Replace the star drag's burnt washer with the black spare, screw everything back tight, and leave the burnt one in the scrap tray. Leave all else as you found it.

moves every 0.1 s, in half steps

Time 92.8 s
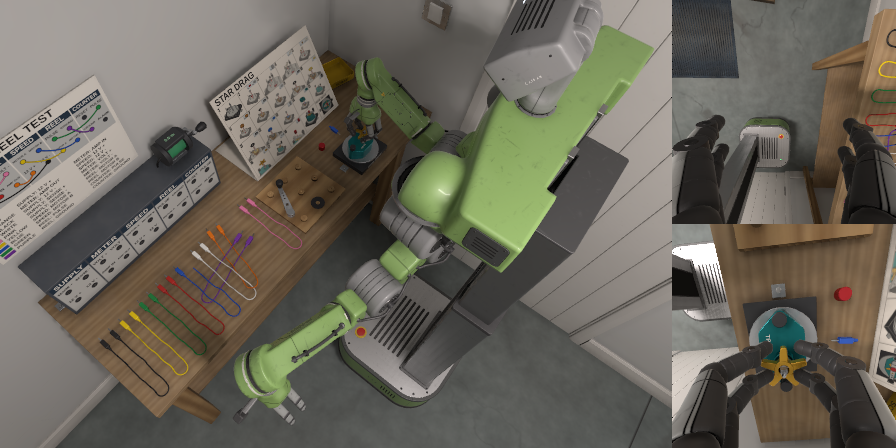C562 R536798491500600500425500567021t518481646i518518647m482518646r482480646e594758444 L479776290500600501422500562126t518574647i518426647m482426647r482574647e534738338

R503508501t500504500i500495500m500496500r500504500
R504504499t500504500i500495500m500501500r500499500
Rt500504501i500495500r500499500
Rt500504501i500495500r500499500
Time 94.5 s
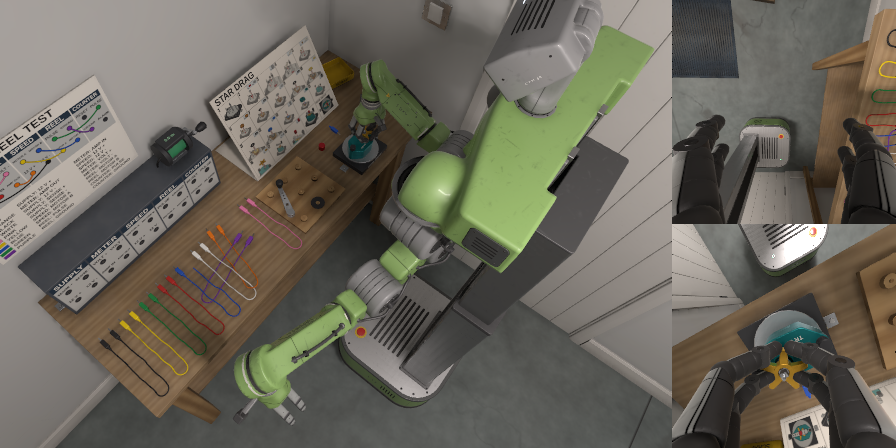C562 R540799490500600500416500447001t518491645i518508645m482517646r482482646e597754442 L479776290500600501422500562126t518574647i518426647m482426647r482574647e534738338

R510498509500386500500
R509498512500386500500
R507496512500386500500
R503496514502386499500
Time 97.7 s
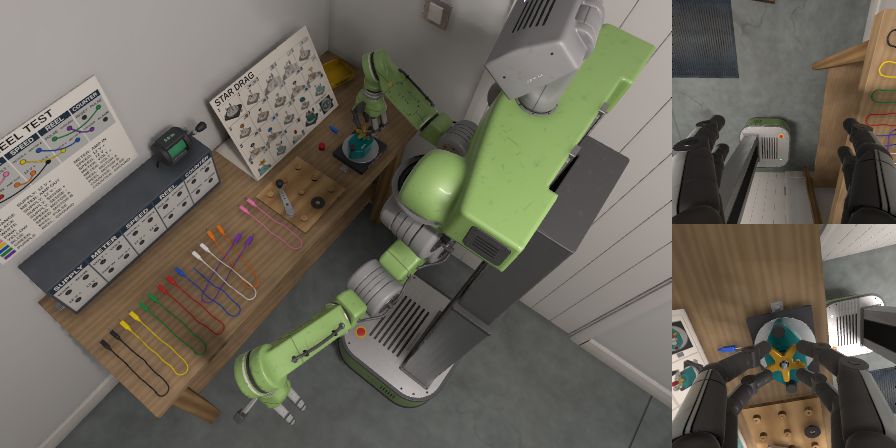C562 R541794495500600500559500419026t518479647i518521646m482521647r482478646e596747443 L479776290500600501422500562126t518574647i518426647m482426647r482574647e534738338

R507500489500614500500
R504500488500614500500
R502500489500614500500
R500498487498614501500
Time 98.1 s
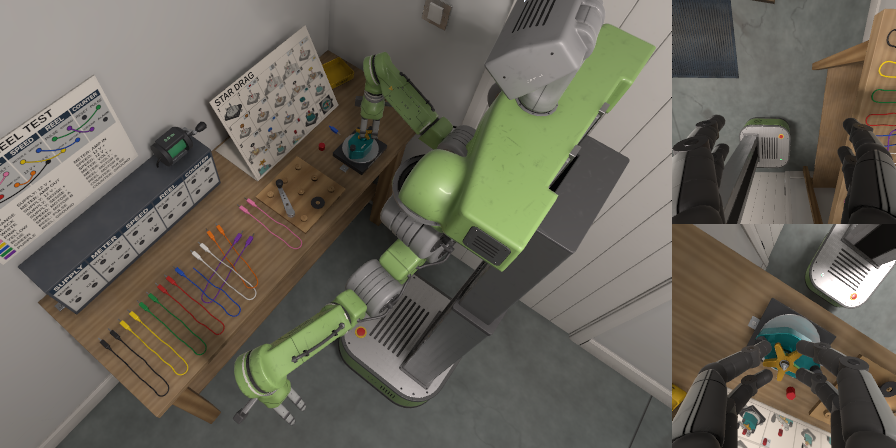C562 R541794493500600501489500401026t518479647i518521646m482521647r482478646e597751442 L479776290500600501422500562126t518574647i518426647m482426647r482574647e534738338

R496498489498614501500
R495500491500616500500
R493500494500616500500
R492500495498614501500
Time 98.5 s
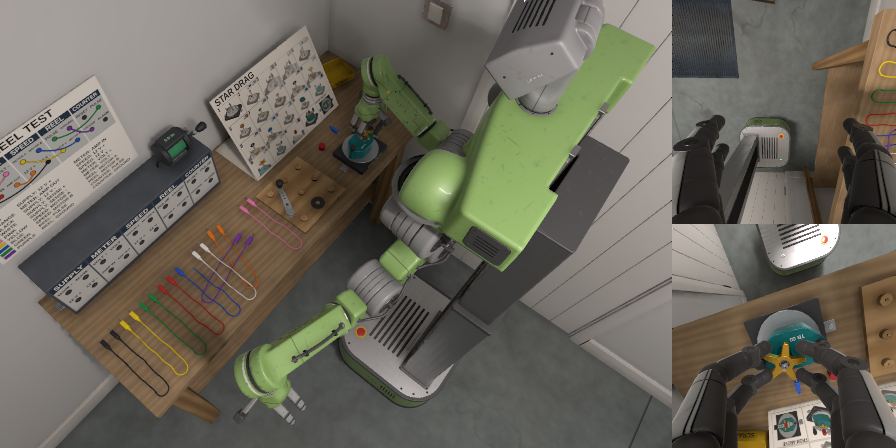C562 R540795490500600501413500450026t518479647i518521646m482521647r482478646e596755442 L479776290500600501422500562126t518574647i518426647m482426647r482574647e534738338

R490498497498614501500e489508506
R491498499500614500500e491502505
R492500501500614500500e491500505
R491500503501616502500e491502505
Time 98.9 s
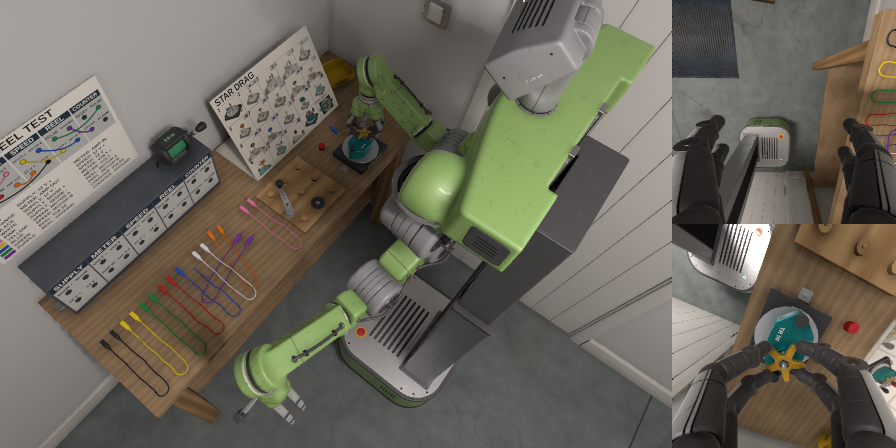C562 R537794490500600500405500531026t518479647i518521646m482521647r482478646e594756444 L479776290500600501422500562126t518574647i518426647m482426647r482574647e534738338

R495504504501590502500e495504504
R499514503501544502500
R503518501t500506500i500496501m500494500r500504501
R503518501500502500500
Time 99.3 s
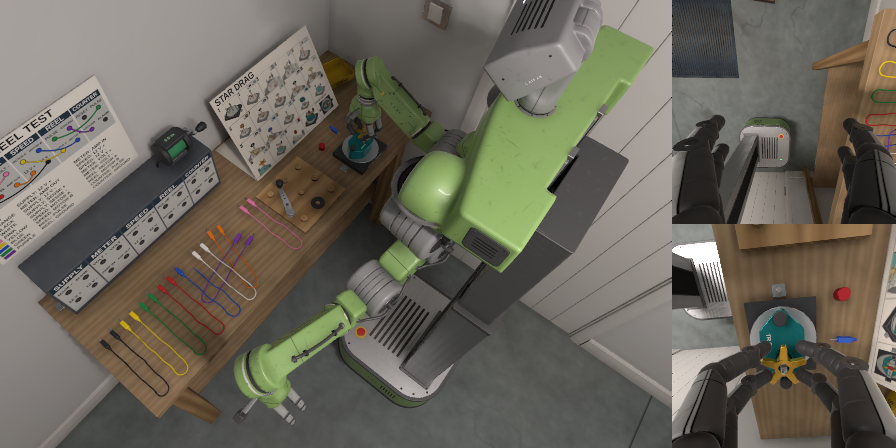C562 R536797491500600500425500566025t518480647i518521647m482521647r482479646e593757444 L479776290500600501422500562126t518574647i518426647m482426647r482574647e534738338

R504512499t500506499i500495500m500494499r500504500
Rt500506500i500494500m500499500r500501500
Rt500505500i500494499m500499499r500500499
Rt500504500i500494499
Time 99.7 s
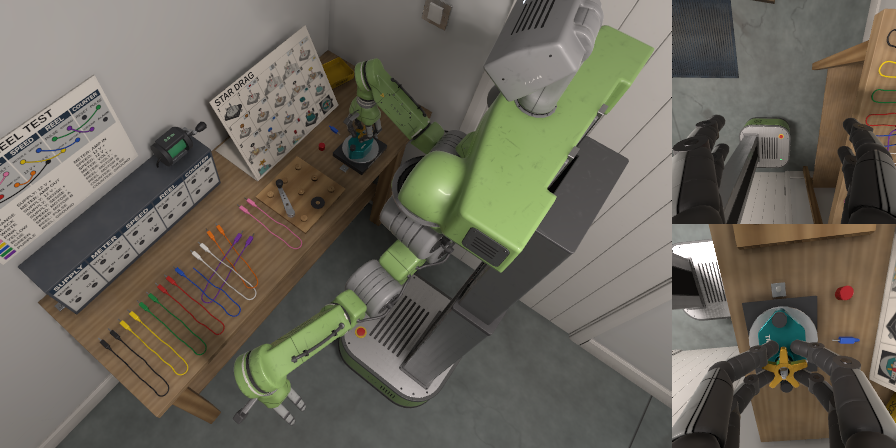C562 R536798491500600500425500567012t518487647i518515647m482519647r482480647e593758444 L479776290500600501422500562126t518574647i518426647m482426647r482574647e534738338

Rt500501499i500498499m500496498r500503499
R503500501t500504498i500492497m500488497r500510497
R503500501500498500500t500509495i500486493m500481493r500518494
R502500499500494500500t500510496i500486494m500481493r500518494
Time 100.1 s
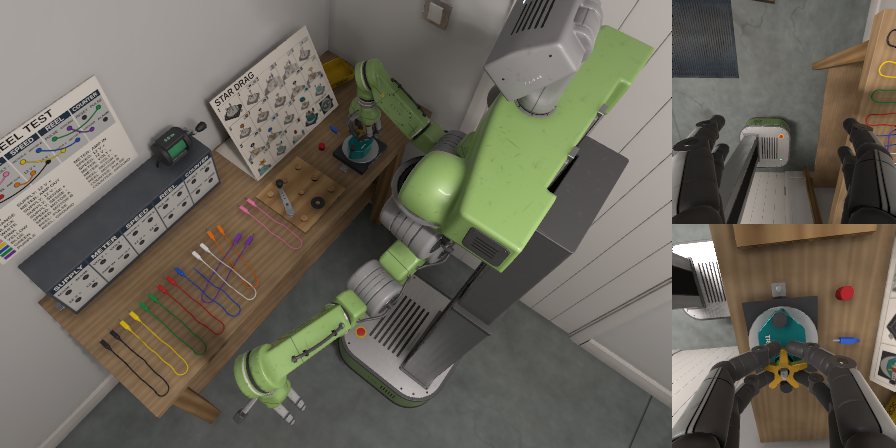C562 R536799491500600500425500566003t518490646i518509645m482517647r482482646e593758444 L479776290500600501422500562126t518574647i518426647m482426647r482574647e534738338

R506498498500468500500t500508497i500490496m500484494r500516495
R509498497498428501500t500506498i500492497r500515495
R514498497498398501500t500506497
R515498499501386502500t500507496i500489495m500483493r500517493
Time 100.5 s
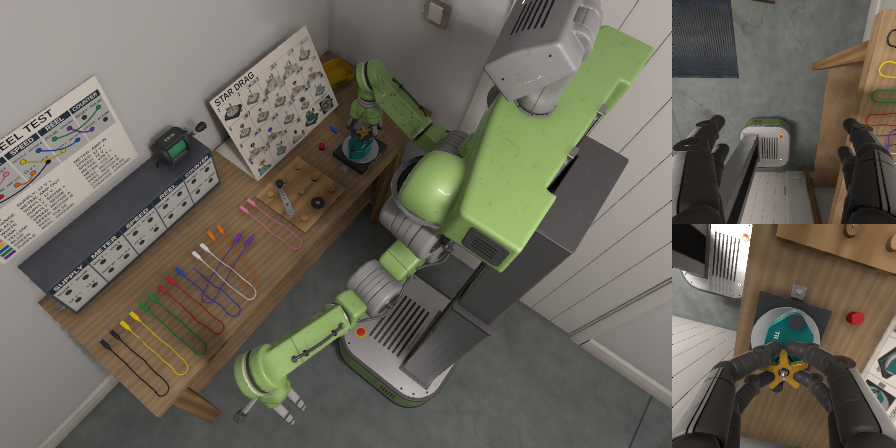C562 R537799490500600500404500527002t519491646i518509645m482517647r482482646e595757443 L479776290500600501422500562126t518574647i518426647m482426647r482574647e534738338

R515498501501386502500t500509496i500487494m500481492r500519493
R514498503500386500500t500510495i500485493m500479491r500521491
R513500506502386499500
R512498508502386499500i500486493
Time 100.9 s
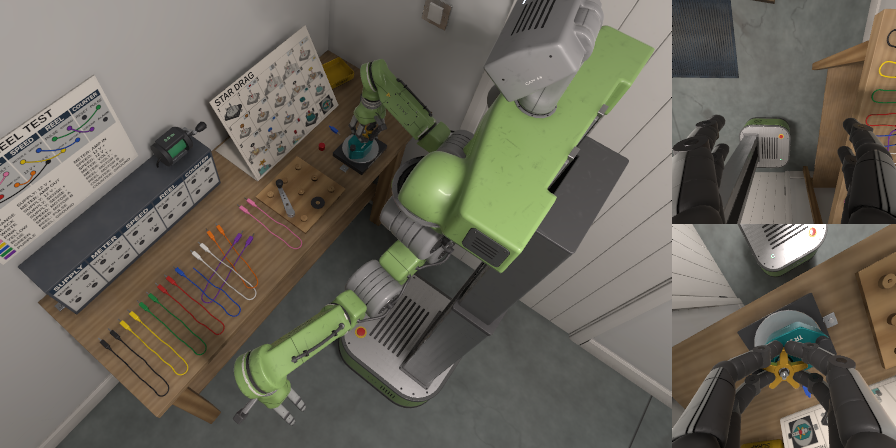C562 R540799490500600500416500447001t519492645i518509645m482517646r482482646e597754442 L479776290500600501422500562126t518574647i518426647m482426647r482574647e534738338

R510498509500386500500r500520492
R509498512499386498500
R505498513500386500500
R502498512502386499500
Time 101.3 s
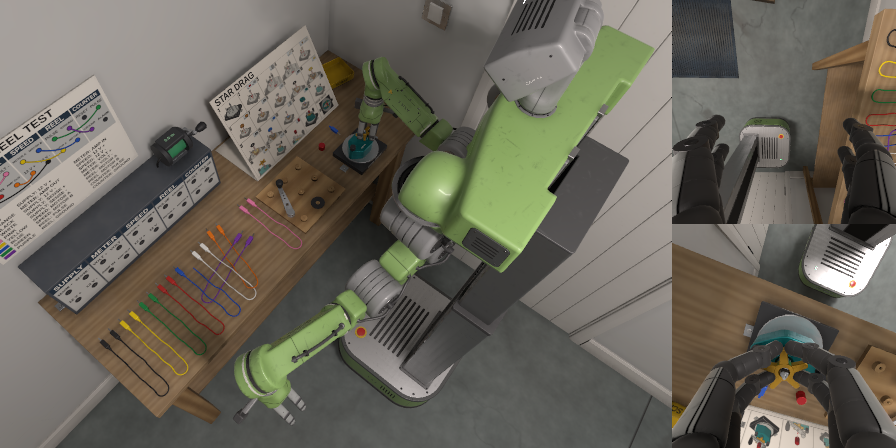C562 R541799492500600500482500402001t519492645i518509645m482517646r482483646e597751442 L479776290500600501422500562126t518574647i518426647m482426647r482574647e534738338

R500498513502386499500
R498498511500384500500
R495498510500386500500
R495498508500386500500
